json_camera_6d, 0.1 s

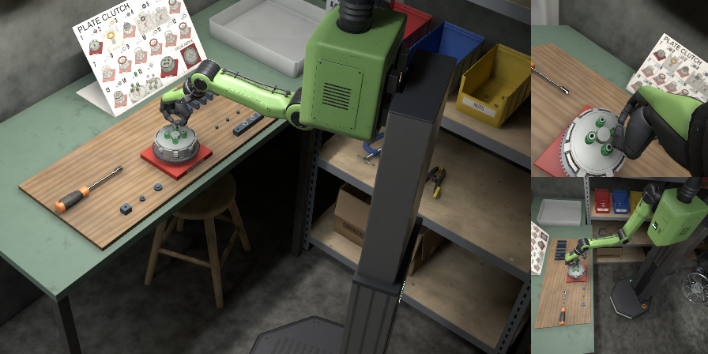R -260 -152 2107, -6 78 62, -80 -41 43, 0, tips 18 35 106, 19 56 108, 7 45 63, -10 43 56. Base. Camera 2317, 4 -73 -69
{"arm": {"position": [-0.260, -0.152, 2.107], "rotation": [-0.592, 0.477, -0.650, -0.804, -0.407, 0.433], "gripper": 0.000, "thumb": [0.018, 0.035, 0.106], "index": [0.019, 0.056, 0.108], "middle": [0.007, 0.045, 0.063], "ring": [-0.010, 0.043, 0.056]}, "base": [0.000, 0.000, 0.000]}

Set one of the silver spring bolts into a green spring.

{"arm": {"position": [-0.260, -0.152, 2.107], "rotation": [-0.597, 0.476, -0.646, -0.801, -0.395, 0.449], "gripper": 0.000, "thumb": [0.018, 0.042, 0.103], "index": [0.020, 0.050, 0.105], "middle": [0.006, 0.045, 0.063], "ring": [-0.010, 0.043, 0.056]}, "base": [0.000, 0.000, 0.000]}
